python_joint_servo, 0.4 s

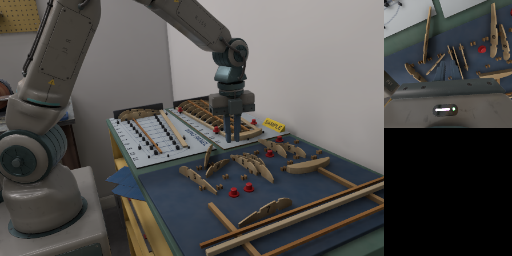R joints 19 24 24 106 -12 52 -66, 536 -3 85, 0 0 -100, 97 -25 0, 13. Torso joints 510. Base. Camera 161 -663 387, 34 88 -34, 92 -39 -7
arm.servo_j([0.336, 0.416, 0.411, 1.857, -0.207, 0.910, -1.149])
arm.gripper.move(0.013)
torso.move(0.510)
base.move(0.000, 0.000, 0.000)

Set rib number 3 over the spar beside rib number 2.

arm.servo_j([0.526, 0.505, 0.437, 1.757, -0.252, 0.938, -1.516])
